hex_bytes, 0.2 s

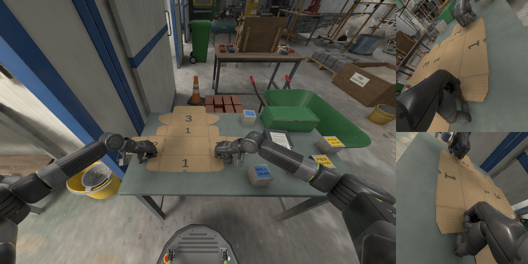R 117 602 365, 0 100 0, -86 0 50, 7, tips 16 17 107, 19 35 72, 6 43 75, -10 40 66, -21 39 60. L -242 602 367, 0 100 0, -87 0 -49, 7, tips 16 -17 107, 19 -35 72, 6 -44 74, -10 -40 66, -21 -39 59. Base. Head 0 45. Camera 600, 0 73 68, 100 0 0

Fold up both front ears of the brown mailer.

7FB7FE83A800800800EC980080080080080080080080080080080080080080080080C7FC836800800800EC8800800800800800800800800800800800800800800800800800800800800
